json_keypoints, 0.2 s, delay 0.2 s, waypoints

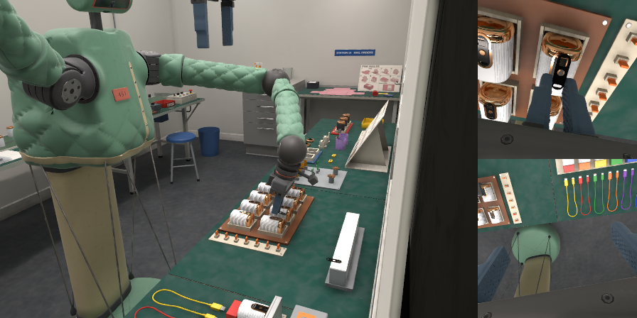R 676 -401 615, 0 0 -100, 0 -100 0, 110. L 714 -68 94, -23 2 -97, -8 -100 0, 13. Camera 958 -1064 624, -33 89 -33, 94 34 -3
{"right": {"points": [675.7, -401.1, 735.4, 675.5, -335.8, 615.5, 675.6, -465.8, 615.2]}, "left": {"points": [741.4, -70.5, 210.7, 712.6, -84.8, 93.9, 715.3, -52.0, 93.8]}}

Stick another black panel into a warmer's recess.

{"right": {"points": [675.6, -401.3, 735.3, 675.4, -336.1, 615.3, 675.5, -466.1, 615.2]}, "left": {"points": [741.5, -70.1, 210.6, 712.8, -83.0, 93.9, 715.2, -53.1, 93.8]}}
